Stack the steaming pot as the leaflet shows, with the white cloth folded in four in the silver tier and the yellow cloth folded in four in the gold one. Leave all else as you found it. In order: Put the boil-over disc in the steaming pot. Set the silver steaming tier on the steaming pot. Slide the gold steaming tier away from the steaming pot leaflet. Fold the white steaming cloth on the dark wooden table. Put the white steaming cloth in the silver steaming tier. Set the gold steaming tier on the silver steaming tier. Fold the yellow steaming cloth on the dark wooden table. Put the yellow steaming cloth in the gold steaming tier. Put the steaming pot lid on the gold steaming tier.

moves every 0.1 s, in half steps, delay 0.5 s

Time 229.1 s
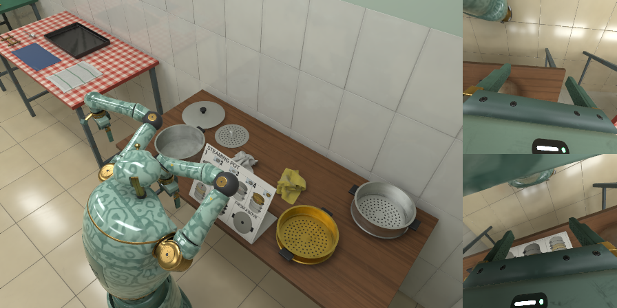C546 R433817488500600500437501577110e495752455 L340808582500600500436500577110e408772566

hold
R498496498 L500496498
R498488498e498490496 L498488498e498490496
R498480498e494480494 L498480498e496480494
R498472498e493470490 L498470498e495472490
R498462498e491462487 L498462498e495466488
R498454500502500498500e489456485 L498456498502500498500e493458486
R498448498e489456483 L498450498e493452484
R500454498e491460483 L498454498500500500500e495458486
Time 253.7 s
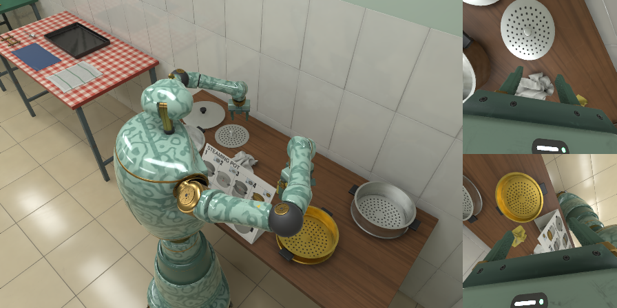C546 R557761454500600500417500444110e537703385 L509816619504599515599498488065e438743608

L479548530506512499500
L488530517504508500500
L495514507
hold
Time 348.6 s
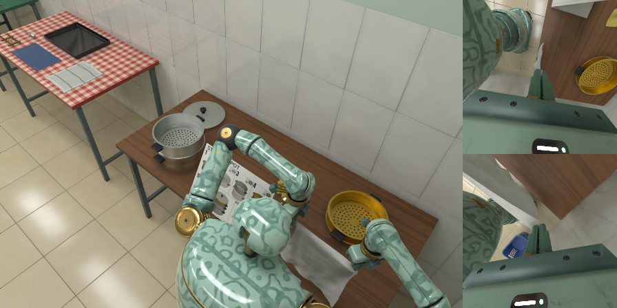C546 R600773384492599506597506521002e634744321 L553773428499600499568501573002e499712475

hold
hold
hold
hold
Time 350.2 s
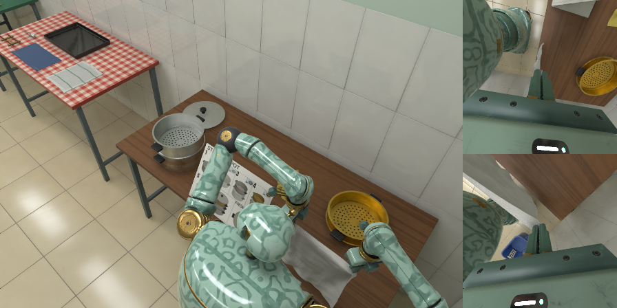C546 R600776384493599507598506521002e635747321 L552775427500600500568500573002e499716475

R502510501500502500500 L501508503
R506522505500504500500 L506520505
R511536510499508502500 L513536511
R516548512499510502500 L515548514
R518556513500512500500 L517554515
R517558515500514500500 L519556516
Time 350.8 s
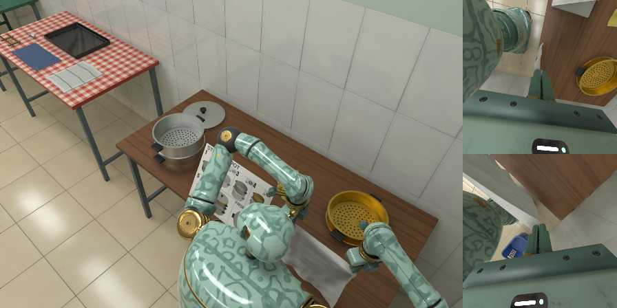C546 R600776384493599507598506521002e635747321 L553776427500600500568500573002e499716475

R519560516499514502500 L521558517
R521560517499512502500 L523560518
R524560523500510500500 L525558521
R528558529500508500500 L528558529501500498500
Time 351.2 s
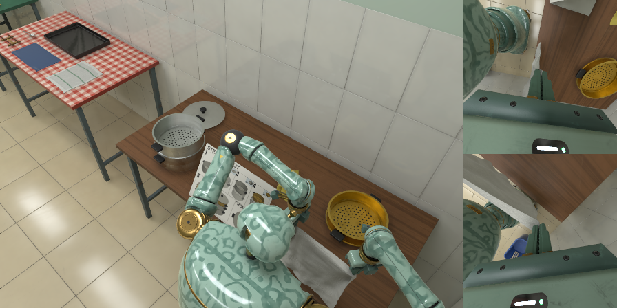C546 R603785386492599507599507515002e635752321 L555785430499600500568501573002e502721477

R535558537 L535558537
R539558543 L541558544
R543558545 L543558545
R543556545 L543558545
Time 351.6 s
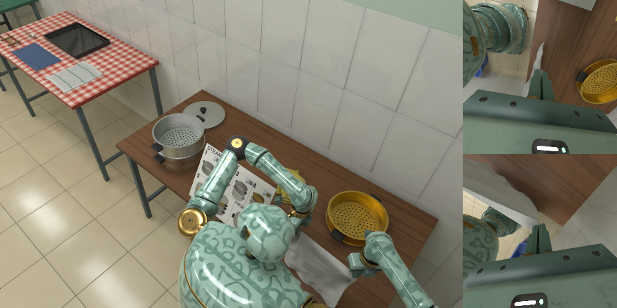C546 R607799390492599507600508505002e635760321 L560798434499600500568501573002e506730480

R543556545 L543558545
R542556547 L542556547
R543556550 L544556548
R543554550504500497500 L546556547502500496500
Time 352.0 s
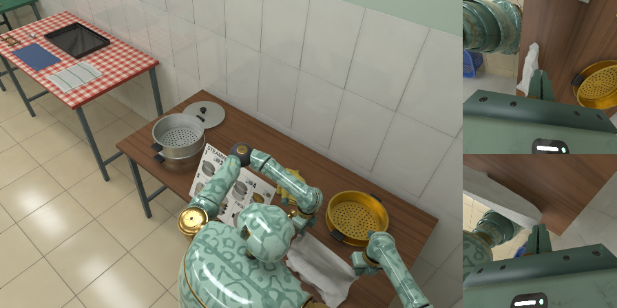C546 R615812399491599506600508502002e635768325 L569811443499600500568501573002e509741482

R545552549505500494500 L547552550505500494500
R548548552508500493500 L548548552509500491500
R551544556511500492500 L552546554510500489500
R552542558512500490500 L553544557510500489500
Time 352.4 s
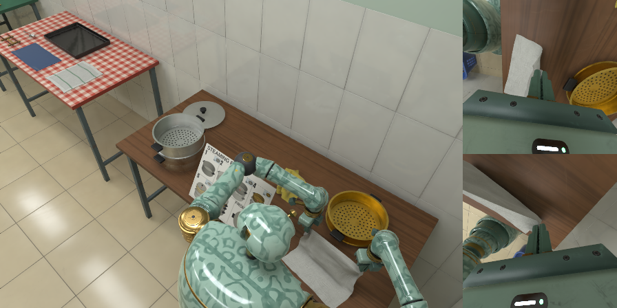C546 R624824408491599506600508502002e634777333 L577823452499600500568501573002e513753481

R550540558512500488500 L552540554512500488500
R546534551512500488500 L547536550512500488500
R535524537509500491500 L537526538509500491500
R523514527507500495500 L526514524505500494500
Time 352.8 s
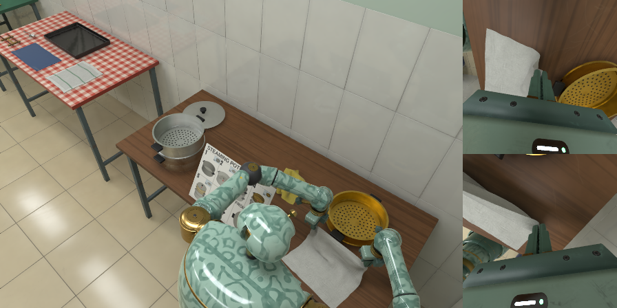C546 R636837421495599510600505503002e631785342 L589836464503600503568496573002e518763478

R511504514504500495500 L513504511
L504500502502500496500
L500498500
hold
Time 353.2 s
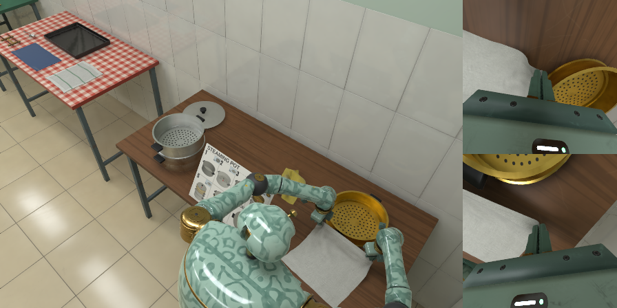C546 R646846432502599517600498503002e627790352 L599845476509599511568486572002e523772471

hold
hold
hold
L500496500
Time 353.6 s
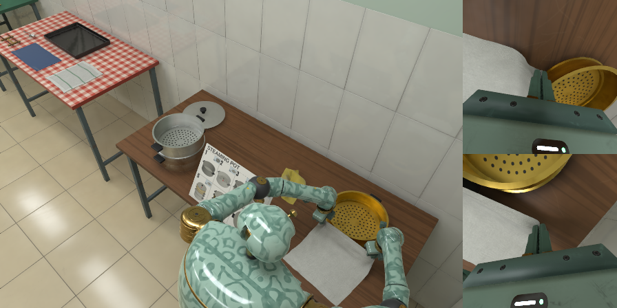C546 R649847434504598519600495503002e626791355 L602847478512598513568483572002e525774469

hold
hold
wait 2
R489494490498504504500 L491494491498502504500
R476488480494506508500 L482486482494504508500
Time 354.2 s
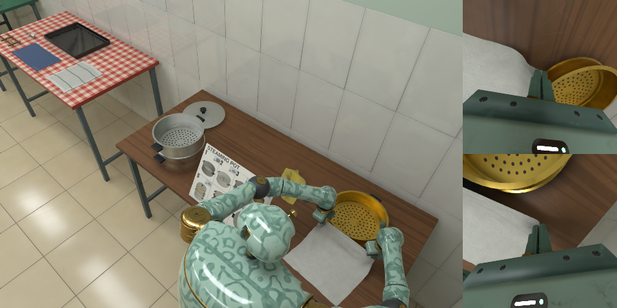C546 R649847435504598519600495503002e626791354 L602846478512598513568483572002e525774469

R460478463487510514500e515482483 L467476471487510514500
R448470451482512518500 L457470461482514518500
R440466444481514522500 L450468456481514522500
R435470442481514522500 L448468452481514522500e491478514
R437484443485510517500 L449482453485512517500e489484514
R438500444489506513500 L450500456489508513500e483496516
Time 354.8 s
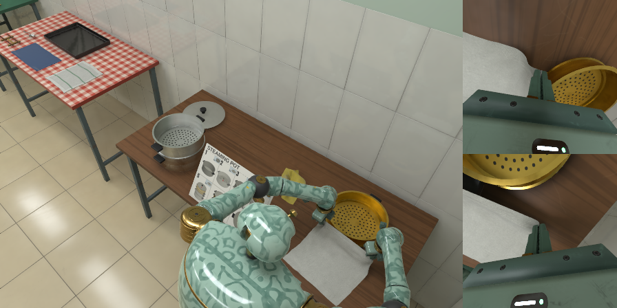C546 R646846432501598517600498500002e627791353 L600845476509599510569486571002e525773470

R442518445492504507500 L453518459494504508500
R445528449 L456528459
R446534451 L457534461
R450536456 L459536465
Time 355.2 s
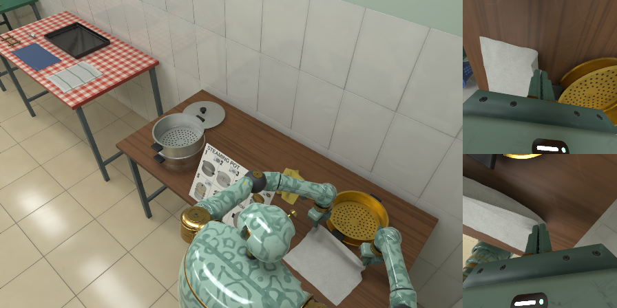C546 R633840421488599504599512489002e631786347 L590839467495600496577506564002e522769474

R457540461 L465542467
R465546467 L469546472
R471548473 L473546473
R476544477 L476544477
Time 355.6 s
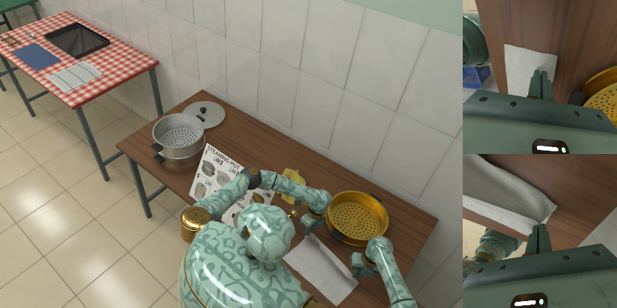C546 R621843409483599499598517486002e631787337 L580842458489599492578513561002e517770477

R483534485 L481534484
R487522489 L487522489
R494510495 L495510496
hold
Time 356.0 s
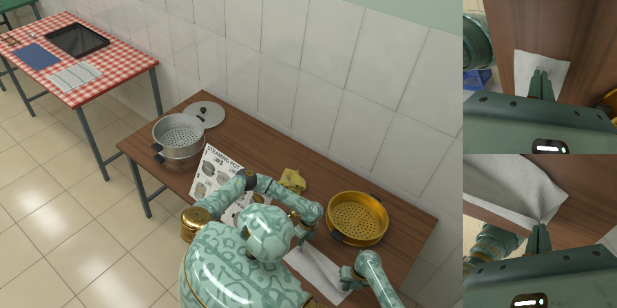C546 R611852400483599499598517485002e629791329 L572851451489599492578514561002e513775479

hold
hold
hold
hold
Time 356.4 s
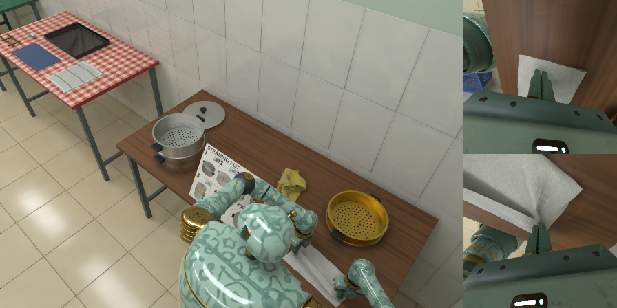C546 R607860397483598499597517485002e627795327 L568859447489599492578514561002e512780479

R503500499502498501500 L496500494500496500500
R507502499502494501500 L495502487500494500500
R512504497500488500500 L494504481500490500500
R515506496500486500500 L492506476499486502500
R514506498500488500500 L493506479497488501500
R510504498500492500540 L494504484498492499540
